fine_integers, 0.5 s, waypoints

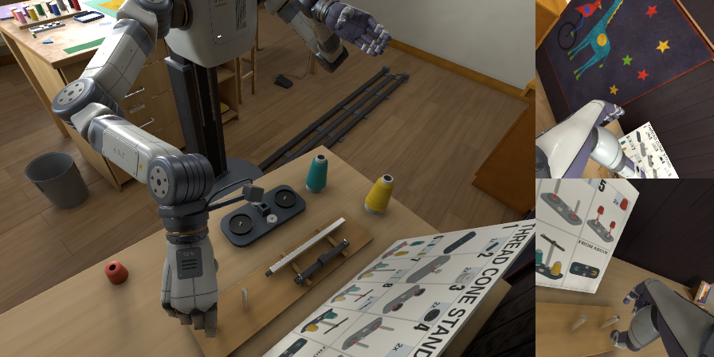R 662 -583 109, 6 -5 -100, 77 -64 8, 33, tips 15 14 125, 15 80 126, 6 44 74, -10 40 66, -21 40 59. L 544 23 348, 62 -78 -2, -76 -61 22, 96, tips 15 12 123, 21 -106 124, 4 -106 125, -13 -107 122, -28 -104 102. Base. Camera 837 -660 601, -44 53 -73, 76 65 2
66176,-58316,10909,27830,13030,525,3314,1531,1365,12466,1487,8008,12573,605,4350,7380,-989,4007,6593,-2122,3955,5895,54396,2286,34831,17279,-6072,15176,9600,1503,1196,12309,2112,-10564,12424,399,-10618,12530,-1257,-10691,12154,-2816,-10436,10223,0,0,0

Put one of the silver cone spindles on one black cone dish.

66099,-58262,8908,27827,13024,536,1348,1521,2588,12373,1602,6219,12485,607,4419,7317,-994,3997,6592,-2094,3959,5901,54393,2282,34832,17279,-6073,15177,9600,1502,1196,12309,2111,-10563,12425,399,-10616,12531,-1257,-10692,12153,-2816,-10435,10223,2,-4,-1
